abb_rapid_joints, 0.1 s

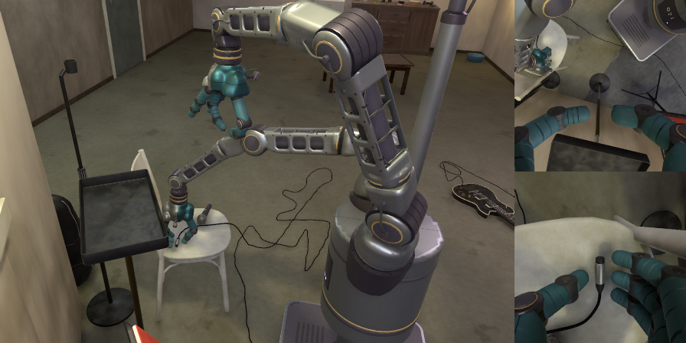R joints 12 90 -10 38 -10 44 -20, 885 -316 492, 8 2 -100, 97 24 8, 37, tips 0 -35 232, 37 31 234, 0 31 234, -37 31 234. L joints -22 21 17 92 -22 80 4, 557 -42 1235, 1 -1 -100, -76 65 -1, 31, tips 0 32 208, 37 -165 206, 0 -28 210, -37 -165 206. Torso joints 35. Camera 252 1095 1794, 15 -85 -51, -98 -20 4
T_ROB_R: MoveAbsJ [12.4,89.7,-10.4,38.0,-10.1,44.0,-19.5], vmax, fine, tool0;
T_ROB_R: g_MoveTo 37.5;
T_ROB_R: Set_thumb [0.0,-34.5,231.9];
T_ROB_R: Set_index [36.8,31.2,234.1];
T_ROB_R: Set_middle [0.0,31.2,234.1];
T_ROB_R: Set_ring [-36.8,31.2,234.1];
T_ROB_L: MoveAbsJ [-21.6,21.1,17.4,92.3,-22.2,80.4,3.8], vmax, fine, tool0;
T_ROB_L: g_MoveTo 31.4;
T_ROB_L: Set_thumb [0.0,31.5,207.7];
T_ROB_L: Set_index [36.8,-164.6,206.3];
T_ROB_L: Set_middle [0.0,-28.1,210.1];
T_ROB_L: Set_ring [-36.8,-164.6,206.3];
Set_torso [35.3];

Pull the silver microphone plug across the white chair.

T_ROB_R: MoveAbsJ [12.5,89.7,-10.3,38.4,-10.1,43.2,-19.7], vmax, fine, tool0;
T_ROB_R: g_MoveTo 31.0;
T_ROB_R: Set_thumb [0.0,-29.1,231.9];
T_ROB_R: Set_index [36.9,26.7,234.1];
T_ROB_R: Set_middle [0.0,26.7,234.1];
T_ROB_R: Set_ring [-36.9,26.7,234.1];
T_ROB_L: MoveAbsJ [-21.6,21.2,17.4,92.2,-22.2,80.5,3.8], vmax, fine, tool0;
T_ROB_L: g_MoveTo 31.8;
T_ROB_L: Set_thumb [0.0,31.2,207.6];
T_ROB_L: Set_index [36.9,-164.0,206.4];
T_ROB_L: Set_middle [0.0,-28.9,210.3];
T_ROB_L: Set_ring [-36.9,-164.0,206.4];
